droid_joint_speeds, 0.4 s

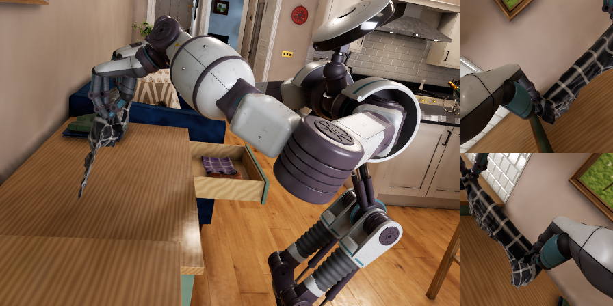R joints 93 41 -40 106 55 -85 20, 804 -172 1184, 22 -1 -98, 89 42 19, 0, tips 21 48 153, 30 64 155, 3 60 154. L joints 116 50 -73 109 59 -72 44, 801 162 1180, 21 0 -98, -95 25 -20, 0, tips 22 -47 152, 30 -62 155, 8 -54 151. Torso joints 443. Base. Camera 659 1045 1436, -20 -91 -35, -98 16 15

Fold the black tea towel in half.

[0.01, 0.00, 0.00, 0.03, 0.00, -0.01, 0.02, 1.00, 0.000, 0.000, 0.000, 0.000, 0.000, 0.000, 0.000, 0.000, 0.000, 0.00, 0.02, 0.01, 0.03, 0.00, 0.00, 0.01, 1.00, 0.000, 0.000, 0.000, 0.000, 0.000, 0.000, 0.000, 0.000, 0.000, 0.000, -0.001, 0.001, 0.001]
